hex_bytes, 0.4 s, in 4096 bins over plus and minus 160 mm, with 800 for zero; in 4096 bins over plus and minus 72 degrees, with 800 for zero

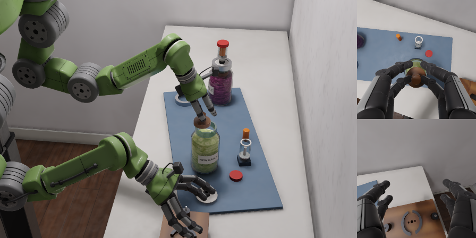R 52 909 802, 78 57 -24, -29 0 -96, 110, tips 18 -63 147, 18 63 147, -18 63 147, -18 -63 147. L 87 903 1201, 41 91 8, 19 0 -98, 14, tips 18 15 147, 18 -15 146, -18 -16 147, -18 16 147. Base. Camera 1143, 0 61 79, 100 0 0

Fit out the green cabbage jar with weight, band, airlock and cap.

7FF8017F58008008001F48008008008008008008008008008008008007F87FF92C800800800E2B8008008008008008008008008008007F47FC800800800
